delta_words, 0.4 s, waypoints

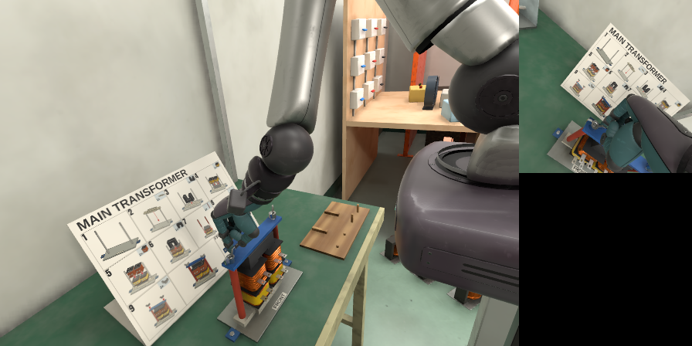R -85 347 423, -1 100 0, -87 -1 50, 0, tips 21 44 80, 16 62 128, 6 44 75, -10 40 66, -22 38 60. Base. Camera 539, -5 42 91, 99 12 0

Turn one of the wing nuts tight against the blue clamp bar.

R right 14 down 3 near 13 cw 21 tipright 1t500500500i502480494m501500500r500500500l500500500 B500500500
